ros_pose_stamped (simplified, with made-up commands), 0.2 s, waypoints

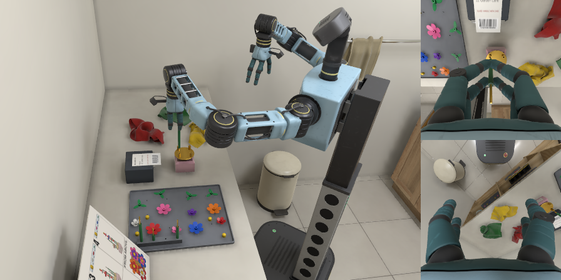R 345 -51 1189, 0 0 -100, 0 100 0, 112, tips 19 -66 131, 19 66 131, -19 66 131, -19 -66 131. L 507 327 1069, 0 0 -100, 65 -76 0, 0, tips 19 5 130, 19 -6 130, -19 -10 131, -19 10 131. Base. Camera -180 1256 1855, 40 -70 -59, -85 -53 6
right_pose: {position: {x: 0.3446, y: -0.0509, z: 1.1891}, orientation: {x: 0.000, y: -1.000, z: 0.001, w: 0.001}}
right_gripper: {position: 0.1117}
right_thumb: {thumb_x: 0.0186, thumb_y: -0.0658, thumb_z: 0.1312}
right_index: {index_x: 0.0186, index_y: 0.0657, index_z: 0.1312}
right_middle: {middle_x: -0.0186, middle_y: 0.0657, middle_z: 0.1312}
right_ring: {ring_x: -0.0186, ring_y: -0.0657, ring_z: 0.1312}
left_pose: {position: {x: 0.5074, y: 0.3270, z: 1.0695}, orientation: {x: -0.939, y: -0.345, z: -0.001, w: 0.001}}
left_gripper: {position: 0.0000}
left_thumb: {thumb_x: 0.0186, thumb_y: 0.0047, thumb_z: 0.1301}
left_index: {index_x: 0.0186, index_y: -0.0065, index_z: 0.1303}
left_middle: {middle_x: -0.0186, middle_y: -0.0102, middle_z: 0.1311}
left_ring: {ring_x: -0.0186, ring_y: 0.0104, ring_z: 0.1311}
base: {forward: 0.0000, left: 0.0000, turn_left: 0.000}

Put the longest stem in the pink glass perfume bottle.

right_pose: {position: {x: 0.3445, y: -0.0507, z: 1.1892}, orientation: {x: 0.000, y: -1.000, z: 0.000, w: 0.000}}
left_pose: {position: {x: 0.5073, y: 0.3292, z: 1.0641}, orientation: {x: -0.939, y: -0.344, z: -0.002, w: 0.001}}
left_thumb: {thumb_x: 0.0186, thumb_y: -0.0029, thumb_z: 0.1263}
left_index: {index_x: 0.0186, index_y: 0.0055, index_z: 0.1244}
left_middle: {middle_x: -0.0186, middle_y: 0.0047, middle_z: 0.1244}
left_ring: {ring_x: -0.0186, ring_y: -0.0045, ring_z: 0.1244}
